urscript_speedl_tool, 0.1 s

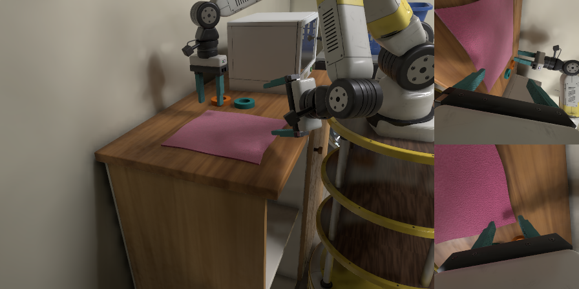R -39 346 1021, 0 100 0, -86 1 51, 60. L 129 300 789, -42 36 83, -14 -93 34, 110. Camera 1306, -2 45 89, 100 5 0

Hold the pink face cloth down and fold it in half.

speedl(in_tool([0.006, -0.001, 0.016, 0.00, 0.00, 0.00]), a=5) # right
rq_move(116) # right
speedl(in_tool([0.001, -0.012, 0.001, -0.09, 0.10, -0.01]), a=5) # left
rq_move(0) # left
